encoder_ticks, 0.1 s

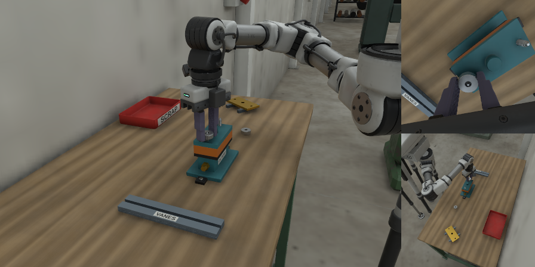R joints 60 99 -73 128 -73 98 -85, 597 33 991, 0 0 -100, -42 -91 0, 29. Torso joints 611. Base. Camera 347 662 1316, 35 -83 -43, -92 -38 -2
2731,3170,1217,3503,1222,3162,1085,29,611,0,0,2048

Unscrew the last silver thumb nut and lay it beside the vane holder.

2730,3167,1218,3503,1220,3165,744,0,611,0,0,2048
